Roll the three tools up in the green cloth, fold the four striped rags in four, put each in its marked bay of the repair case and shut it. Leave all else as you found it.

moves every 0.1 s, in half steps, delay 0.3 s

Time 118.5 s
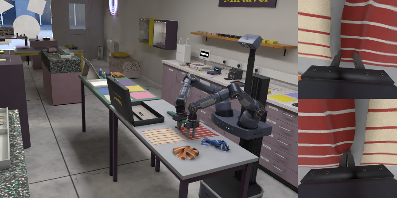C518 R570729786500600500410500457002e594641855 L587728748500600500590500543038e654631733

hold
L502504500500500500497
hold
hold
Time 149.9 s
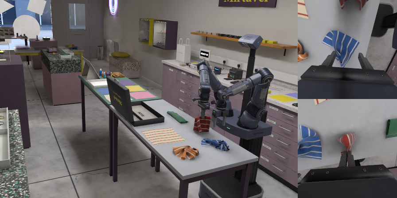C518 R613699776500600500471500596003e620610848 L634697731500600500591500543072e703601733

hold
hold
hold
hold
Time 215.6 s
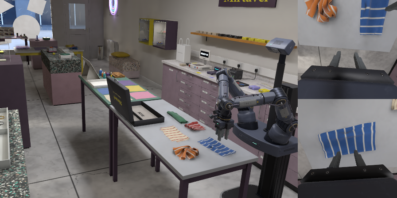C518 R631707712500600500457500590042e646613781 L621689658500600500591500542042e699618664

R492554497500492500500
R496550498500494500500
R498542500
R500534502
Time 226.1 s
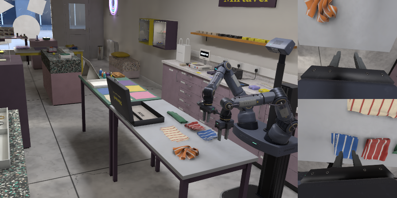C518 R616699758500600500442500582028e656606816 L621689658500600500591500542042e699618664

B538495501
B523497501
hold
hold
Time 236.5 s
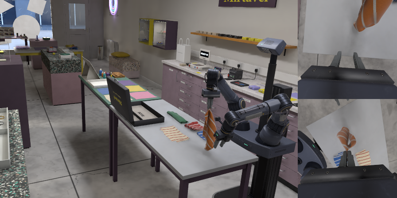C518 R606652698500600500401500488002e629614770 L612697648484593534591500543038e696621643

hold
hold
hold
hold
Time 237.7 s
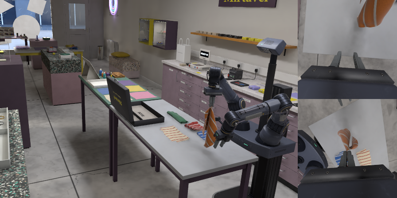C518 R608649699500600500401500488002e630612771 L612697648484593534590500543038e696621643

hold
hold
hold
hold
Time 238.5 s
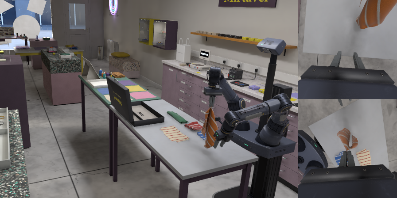C518 R608649699500600500401500488002e630612771 L612697648484593534590500543038e696621643

hold
hold
hold
hold
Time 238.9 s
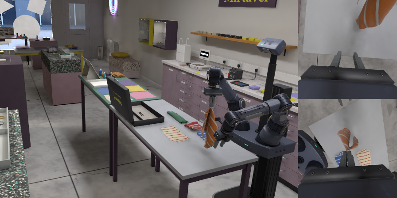C518 R608649699500600500401500488002e630612771 L612697648484593534590500543038e696621643

hold
hold
hold
hold
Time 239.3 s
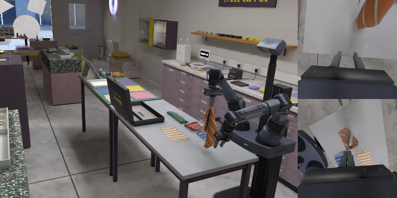C518 R608649699500600500401500488002e630612771 L612697648484593534590500543038e696621643

hold
hold
hold
hold
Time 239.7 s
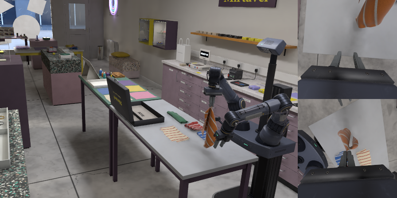C518 R608649699500600500401500488002e630612771 L612697648484593534590500543038e696621643

hold
hold
hold
hold
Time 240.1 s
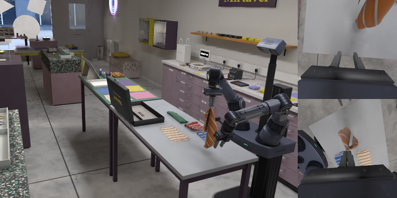C518 R608649699500600500401500488002e630612771 L612697648484593534590500543038e696621643

hold
hold
hold
hold
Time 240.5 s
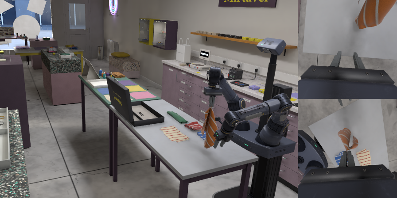C518 R608649699500600500401500488002e630612771 L612697648484593534590500543038e696621643

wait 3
R505500486500496500500
R510502471500494500500
R515506453500492500500
R516512447498492500500
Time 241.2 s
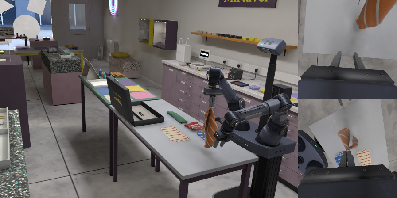C518 R608649699500600500401500488002e630612771 L612697648484593534590500543038e696621643

R506528466496490498500
R490540499492492497500
R480546525490494495500
R479546539488494495500
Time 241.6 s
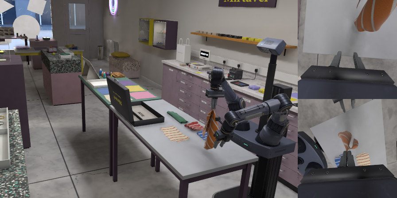C518 R610650691500600500401500483002e631615762 L612697648484593534590500543038e696621643

R479546541488496495500
R479544541490498495500
R479546541490498495500e474510558
R479546541490496495500
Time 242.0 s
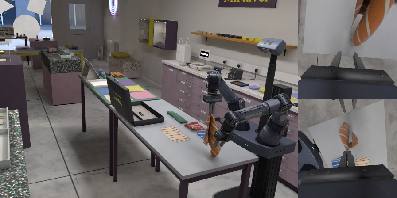C518 R607660692503600494403501477002e626616770 L612697648484593534591500543038e696621643

R479546541488496495500
R481544539488498495500 L502498504
R481546537490498495500 L501498510496500498500
R481548539490498495500 L501496518492500497500
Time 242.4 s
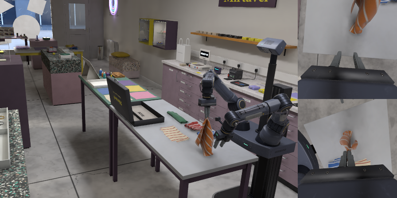C518 R602670700506599487403503475002e622617783 L612697648484593534590500543038e696621643

R483548539490498495500 L500496528490500495500
R483548539490500495500 L500494534488500493500
R483548537490500495500 L498494536486500493500
R483550537490500495500 L498494536486500495500
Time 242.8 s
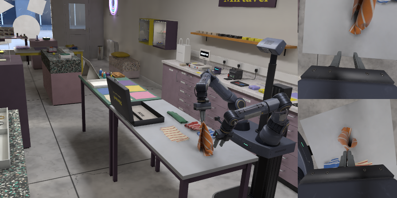C518 R598681708510597479404504473002e619619794 L612697650485594532591500542038e696620645

R485550537490500495500 L498494536486500495500
R485548537492500495500e485528539 L500494536486500493500
R483548537492500497500 L500494536486500493500
R484548535490500497500 L498494534486500493500
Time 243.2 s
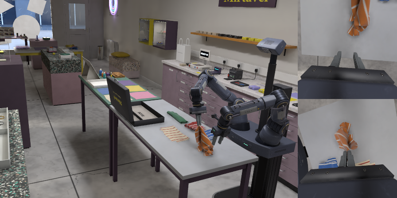C518 R594691716513595472404505473002e617622803 L611696657489597523591500542038e693616650

R488544531492500495500 L500494532488500495500
R490536527494500496500 L500496528490500495500
R492530524494500498500 L501496522492500495500
R493522518 L501498516494500498500
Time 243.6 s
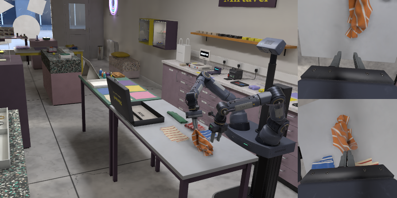C518 R591701722515593467404506473002e615628811 L611695663493599514590500543038e690614655

R497510510498500500500 L501498510496500500500
L502498502498500500500
R502500500 L502498500
hold
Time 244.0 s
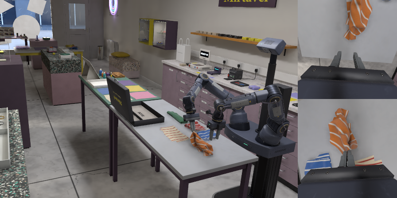C518 R589708728518591462404507472002e614632816 L610694669497600508590500543038e687613659

hold
hold
R504496498
hold
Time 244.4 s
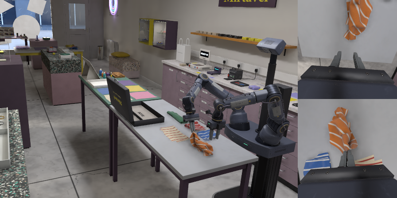C518 R588710729518591462404507472002e614632816 L610694670497600506590500543038e687612659

hold
hold
L503504508500508500500
L505510516498518500500
L506514524498526500500
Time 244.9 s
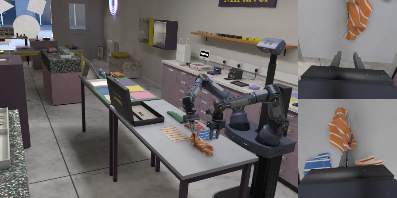C518 R588709728518591462404507472002e614632816 L610694670497600506590500543038e687612659

L508516531498530500500
L508520533496534500500
L508520533496534500500
L508520533496534500500
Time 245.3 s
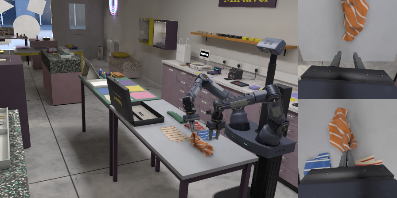C518 R588709728518591462404507472002e614632816 L611696673498600506595500532038e686613659

L508520531498534500500
L508520531498534500500
L506518530498534502500
L508518533498534502500
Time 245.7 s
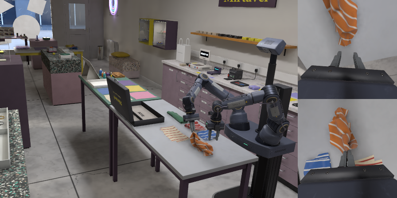C518 R588709728518591462404507472002e614632816 L612701679499600503600501508038e684614660

L508520531498532500500
L506522530498532500500
L504522530498534500500e480516499
L506522530498534500500e480518499
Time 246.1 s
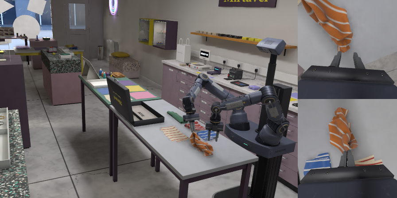C518 R588709728518591462404507472002e614632816 L613705686499600502598501482038e682615661

L506524528498534500500
L504524528500534500500
L502524528500532500500
L502522526500530502500
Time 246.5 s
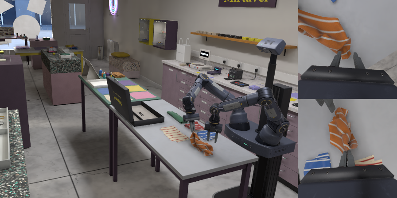C518 R588709728518591462404507472002e614632816 L614710693500600500591500459038e678618661

L502518524500526502500
L503514518500520500500
L503512514500516500500
hold
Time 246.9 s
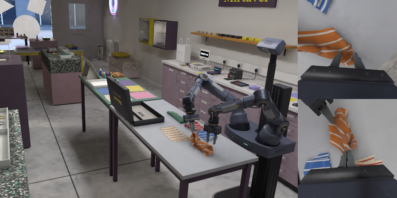C518 R588709728518591462404507472002e614632816 L614715698500600500579500439038e674621662

L502502502
hold
hold
hold
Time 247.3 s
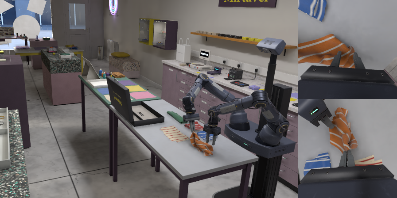C518 R588709728518591462404507472002e614632816 L615718702500600500571500430038e672622663

hold
L502498498
hold
L504498498
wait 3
L502520500
L502544502
L504556502
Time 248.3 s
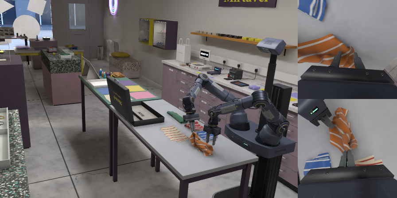C518 R588709728518591462404507472002e614632816 L615718701500600500571500430038e672622662

L504550502
L504530500
L504510500
hold
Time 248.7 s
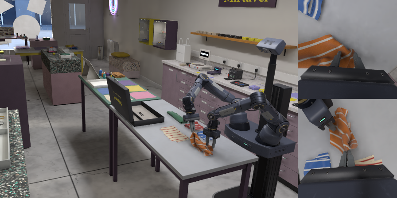C518 R588709728518591462404507472002e614632816 L615725702500600500571500430038e669625663

hold
hold
L504504500500500498493
hold
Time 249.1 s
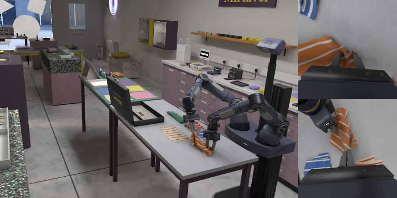C518 R588709728518591462404507472002e614632816 L615729702499600500571501430038e668627663

hold
L504504500500502500504
L504504500500502500504
L504504498498500498504
hold
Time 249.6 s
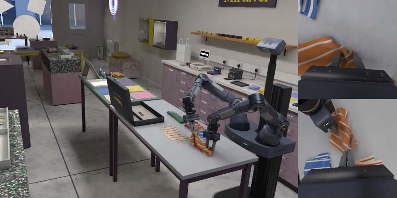C518 R588709728518591462404507472002e614632816 L615729702500600500571501430036e668627663

hold
L504504498500500500504
hold
L504504498500500498493
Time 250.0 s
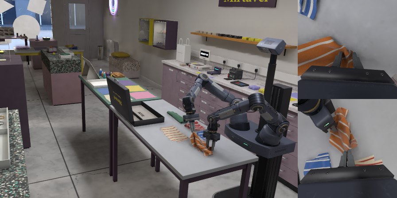C518 R588709728518591462404507472002e614632816 L615729702500600500571500429026e668627663

hold
L504504498498500498495
hold
L504504498500500500497
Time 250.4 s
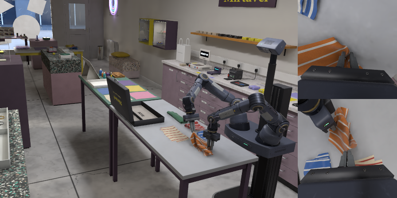C518 R588709728518591462404507472002e614632816 L615729702499600501571501429014e668627663

hold
L504504498500500500497
hold
hold
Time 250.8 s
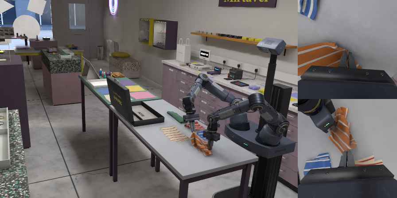C518 R588709728518591462404507472002e614632816 L615729702500600500571500429004e668627663

L504504498498500498504
hold
hold
hold
hold
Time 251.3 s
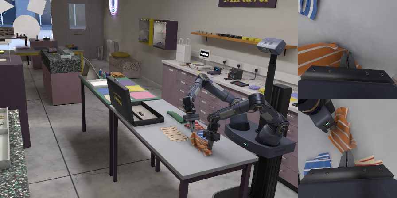C518 R588709728518591462404507472002e614632816 L615729702499600500571501429003e668627663

hold
hold
R499488492504500496500 L504486496502498500500
R497478484511502491500 L505468492502494502500
R496468476515502489500 L505448488504492504500
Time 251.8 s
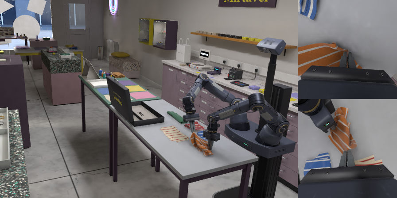C518 R588709728518591462404507472002e614632816 L615729702500600500571500429004e668627663

R496462472517502489500 L507434486506490504500
R496456470517504491500 L507428484506490506500
R498454468512504495500 L505428484506490506500
R498454466508504497500 L505430484506490504500
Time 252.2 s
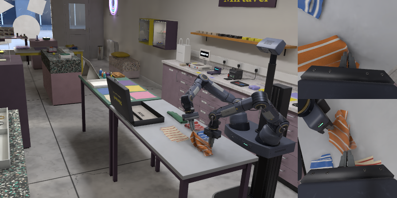C518 R587705725523592469405515474002e612632811 L615721700498600502574503433004e672624661

R498454466506502498500 L503430480506490504500
R498454466506502500500 L504434476506490504500
R498454468506504500500 L504436474506490504500
R496454466504504502500 L502436468506488506500
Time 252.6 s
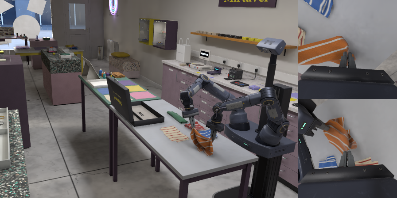C518 R586695718526593476405521479002e611631800 L616706697493600506578509439004e682616659

R496456466504502502500 L500438466504488504500
R496456464504502502500 L500438464504488504500
R497458462502502502500 L501440462506488506500
R497460460500504504500 L501442458504488506500
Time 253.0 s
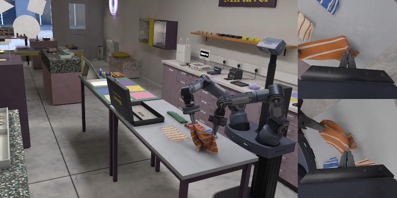C518 R585686711525594479404521481002e612629791 L616693690489599509583514445004e691612657

R497464458500504506500 L499444456501490508500
R495468456499504508500 L497450452501490510500
R493470453497502510500 L498454448499490512500
R493474455497502510500 L496464448497490512500
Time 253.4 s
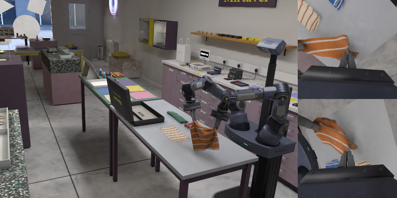C518 R584678703523595480403520483002e613628781 L616682683485598511586519452004e699608656

R494480464497502510500 L495472454495492512500
R496484472495502508500 L495478462495494510500
R497486478496502506500 L498482472495496508500
R499492488 L499490484
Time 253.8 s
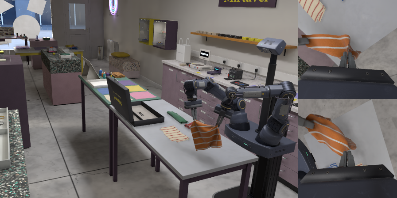C518 R582671692516596478402513485002e615629770 L614672671475596509587526459004e706606656

hold
hold
hold
hold
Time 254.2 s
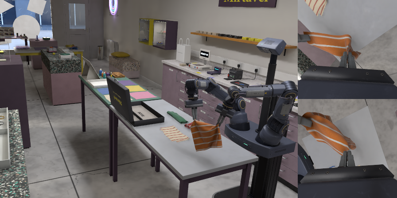C518 R581669688513596476401510486002e617629766 L614669665471595506587529460004e709605656

hold
L502498504
hold
L502498504
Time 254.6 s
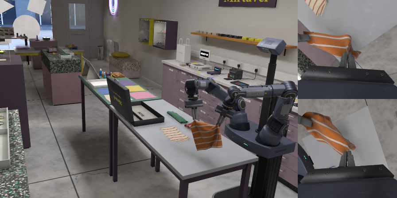C518 R581669688513596476401510486002e617629766 L614669665471596506587529460004e709605656

hold
hold
hold
hold
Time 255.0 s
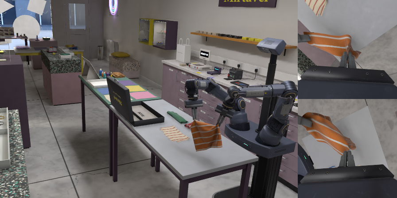C518 R581669688513596476401510486002e617629766 L614669666471596506587529460004e709605656

hold
hold
hold
hold
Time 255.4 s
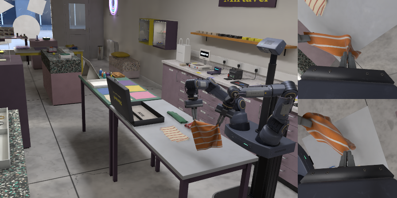C518 R581669688513596476401510486002e617629766 L614669666471596506587529460004e709605656

hold
R507512511e491504515 L505512508
R513526519 L511526517
R516538527 L518540527
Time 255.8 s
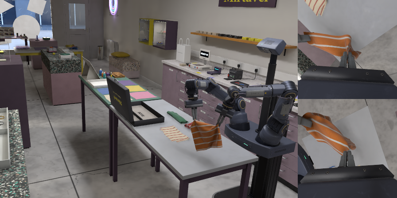C518 R581669688513596476401510486002e617629766 L614669666471596506587529460004e709605656

R520544531 L522544532
R526550536502500498500 L526550534502500500500
R526546536 L526546536502500498500
R526546536500500496500 L528546536
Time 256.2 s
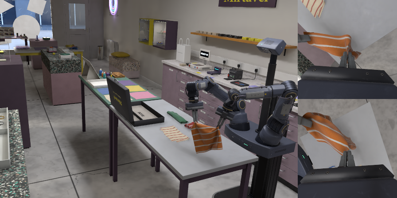C518 R584676692513596476401510486002e615628772 L616676670471596506587529460004e710605657

R528546536500500496500 L528546536502500498500
R529546538 L528546536502500496500
R530544536502500498500 L528544536e490504495
R527544538e494504534 L529546538500500498500e488504495
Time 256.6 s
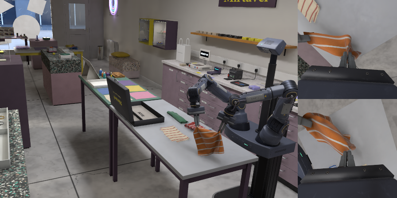C518 R589686699515596477402512486002e614627783 L621686677472596507587528460004e711604657

R526546536502500496500 L530546536500500498500
R527548538 L527546538502500498500
R527546538 L528546536502500498500
R527544538500500498500 L528546536
